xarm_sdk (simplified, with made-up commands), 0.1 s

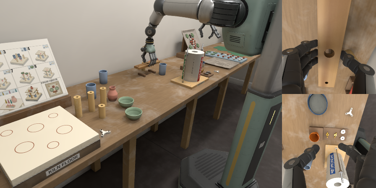R 542 -255 285, 0 0 -100, -92 -39 0, 42, tips 0 -31 145, 23 98 133, 0 29 147, -23 100 132. L 666 199 88, 0 1 -100, 96 27 0, 44, tips 0 32 144, 23 -30 147, 0 -30 147, -23 -30 146. Base. Camera -524 1062 536, 74 -51 -44, -54 -84 5
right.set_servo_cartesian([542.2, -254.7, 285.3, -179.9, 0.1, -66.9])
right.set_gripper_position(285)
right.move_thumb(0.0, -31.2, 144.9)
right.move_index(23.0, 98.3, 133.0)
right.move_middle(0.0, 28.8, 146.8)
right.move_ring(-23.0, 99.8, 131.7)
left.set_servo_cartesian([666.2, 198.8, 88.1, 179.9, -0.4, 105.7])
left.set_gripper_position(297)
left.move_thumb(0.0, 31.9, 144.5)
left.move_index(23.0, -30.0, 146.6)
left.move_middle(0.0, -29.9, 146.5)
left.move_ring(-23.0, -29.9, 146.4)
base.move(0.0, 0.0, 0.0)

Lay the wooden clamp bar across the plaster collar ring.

right.set_servo_cartesian([541.7, -254.9, 285.4, -179.8, 0.1, -66.9])
right.set_gripper_position(286)
right.move_thumb(0.0, -31.0, 145.0)
right.move_index(23.0, 102.2, 129.2)
right.move_middle(0.0, 29.1, 146.8)
right.move_ring(-23.0, 104.0, 127.5)
left.set_servo_cartesian([651.1, 190.1, 137.3, 180.1, -0.5, 105.6])
left.set_gripper_position(199)
left.move_thumb(0.0, 7.7, 137.3)
left.move_index(23.0, -15.1, 143.4)
left.move_middle(0.0, -15.0, 143.3)
left.move_ring(-23.0, -16.0, 143.3)
base.move(0.0, -0.1, 0.0)
